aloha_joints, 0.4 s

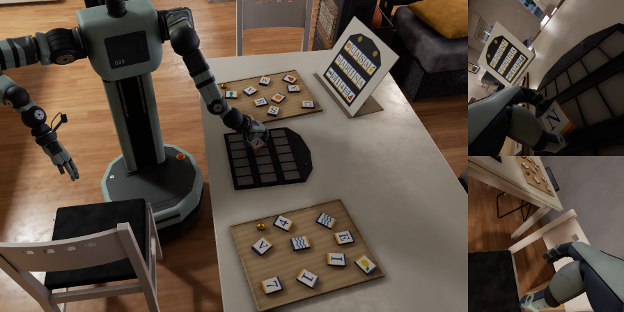R joints 151 78 21 128 43 12 -68, 427 -303 131, 0 0 -100, 94 34 0, 66, tips 13 0 105, 20 79 105, 5 79 105, -8 34 56. L joints 114 -14 -16 92 23 -35 91, 481 355 59, -8 5 -100, 17 -98 -6, 51, tips 13 -6 105, 20 -71 106, 5 -70 105, -9 -35 47. Torso joints 685. Base. Camera 1476 -164 1170, -63 27 -73, 39 92 0
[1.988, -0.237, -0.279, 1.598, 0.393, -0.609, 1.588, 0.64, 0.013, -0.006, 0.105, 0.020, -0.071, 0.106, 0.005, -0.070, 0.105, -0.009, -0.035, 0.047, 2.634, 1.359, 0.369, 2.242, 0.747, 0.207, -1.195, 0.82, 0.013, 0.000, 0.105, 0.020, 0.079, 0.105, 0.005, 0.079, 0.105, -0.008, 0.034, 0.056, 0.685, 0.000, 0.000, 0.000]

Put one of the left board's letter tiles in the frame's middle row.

[1.869, -0.254, -0.356, 1.349, 0.370, -0.544, 1.301, 0.45, 0.014, -0.021, 0.104, 0.019, -0.065, 0.105, 0.005, -0.062, 0.104, -0.009, -0.035, 0.048, 2.631, 1.360, 0.368, 2.242, 0.743, 0.210, -1.198, 0.83, 0.013, 0.000, 0.105, 0.020, 0.080, 0.105, 0.005, 0.079, 0.105, -0.008, 0.034, 0.056, 0.686, 0.000, 0.000, 0.000]
